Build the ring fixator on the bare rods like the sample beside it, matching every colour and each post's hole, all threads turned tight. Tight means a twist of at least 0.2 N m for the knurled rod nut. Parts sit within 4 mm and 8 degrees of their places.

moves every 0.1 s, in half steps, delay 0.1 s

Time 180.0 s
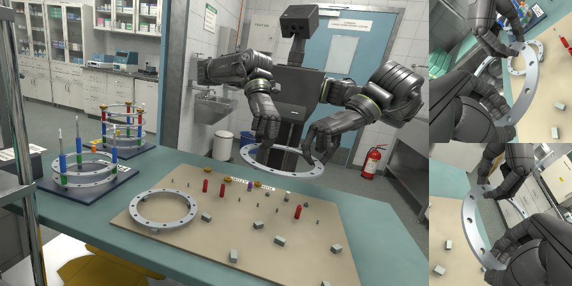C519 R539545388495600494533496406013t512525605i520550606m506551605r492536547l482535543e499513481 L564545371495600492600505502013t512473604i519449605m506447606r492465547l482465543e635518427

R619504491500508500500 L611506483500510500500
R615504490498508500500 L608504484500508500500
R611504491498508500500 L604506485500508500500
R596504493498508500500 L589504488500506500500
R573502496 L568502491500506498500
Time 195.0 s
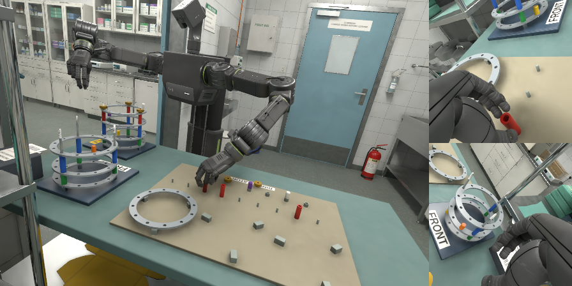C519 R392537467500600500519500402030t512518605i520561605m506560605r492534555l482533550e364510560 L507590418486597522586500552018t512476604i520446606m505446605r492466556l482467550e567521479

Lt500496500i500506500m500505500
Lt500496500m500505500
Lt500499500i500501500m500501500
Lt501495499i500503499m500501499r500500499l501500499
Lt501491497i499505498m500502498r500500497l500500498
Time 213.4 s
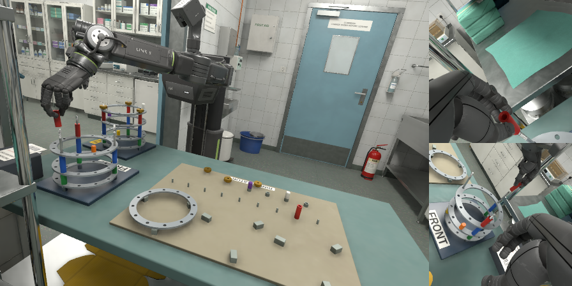C519 R391537467500600500519500402030t512518605i520561605m506560605r492534555l482533550e364509560 L411544397486599505532500595007t512470604i520450606m505451604r491464547l482464543e487510461

L509500506499500512500
L510500509498500516500
L509500506499500514500
L507500506
L503502505
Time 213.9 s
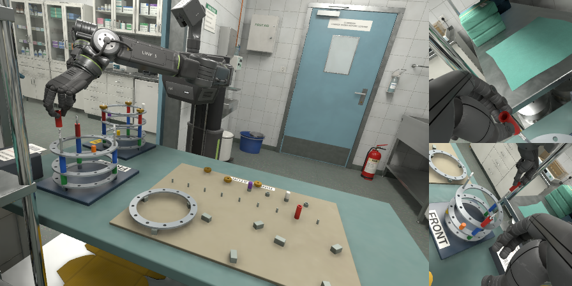C519 R392537467500600500519500402030t512518605i520561605m506560605r492534555l482533550e364509560 L412544397478597504532503595007t512470604i520450606m505451604r491464547l482464543e493512459

L501506504
L501510504
L501516504
L501524504
L501534504
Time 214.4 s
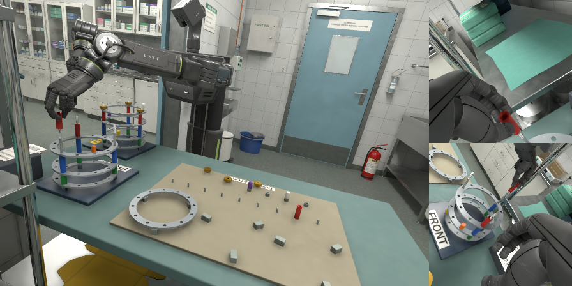C519 R391537467500600500519500402030t512518605i520561605m506560605r492534555l482533550e364509560 L412546397476597504532504595007t512470604i520450606m505451604r491464547l482464543e494514458

L501538502
L501538502
L501540502
L501546504
L501548504
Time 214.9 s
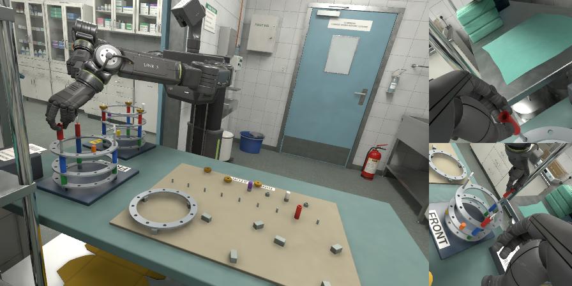C519 R392537467500600500519500402030t512518605i520561605m506560605r492534555l482533550e364509560 L412554397476597504532504595007t512470604i520450606m505451604r491464547l482464543e495518458

L501542502
L501530502
L501520502
L501512504
hold
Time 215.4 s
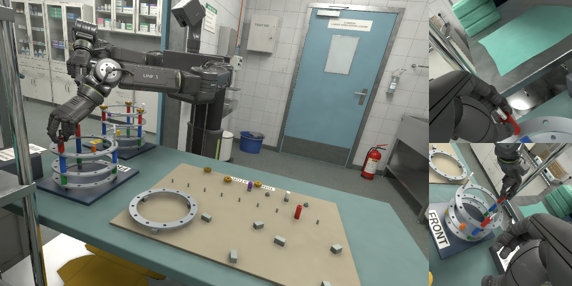C519 R392537467500600500519500402030t512518605i520561605m506560605r492534555l482533550e364509560 L412561397476597504532504595007t512470604i520450606m505451604r491464547l482464543e495521458

Lt501497499i500503499m500501500
Lt500501500i500501500m500501500
Li500499500m500499500
L501498502t500501500i500498500m500498500
Lt500502500i500497500m500497500
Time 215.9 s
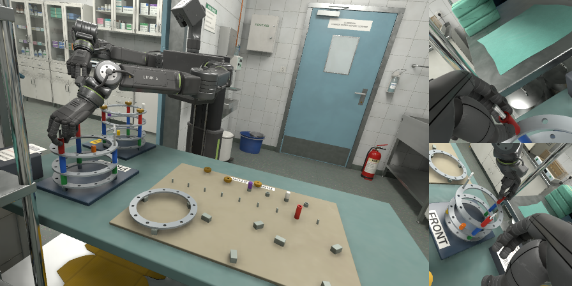C519 R392537467500600500519500402030t512518605i520561605m506560605r492534555l482533550e364509560 L412562397476597504532504595010t512472605i520449606m505450604r491464547l482464543e495521458

Lt500503500i500497500m500497500
Lt500506500i500495500m500494501r500501503l500501503
Lm500496501
Lm500497501r500502506
Lr500500503l501501504
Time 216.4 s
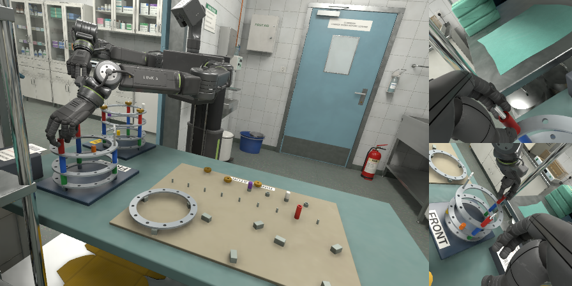C519 R392537467500600500519500402030t512518605i520561605m506560605r492534555l482533550e364509560 L412562397476597504532504595021t512477605i520443606m505444605r491465550l481465545e495521458

Lm500499500r500500503l500501503
Lr500500502
Ll500500501
Lr500500502
Ll501500501
Lr500500501
hold
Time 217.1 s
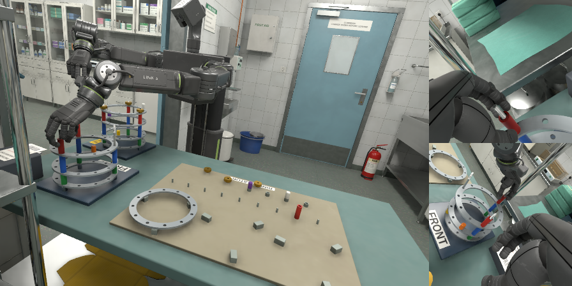C519 R392537467500600500519500402030t512518605i520561605m506560605r492534555l482533550e364509560 L412562397476597504532504595023t512478604i520443606m505443605r492466555l482467550e495521458

Lr500501500l500501501
hold
hold
L503498505
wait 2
L503498503
Le494492501
hold
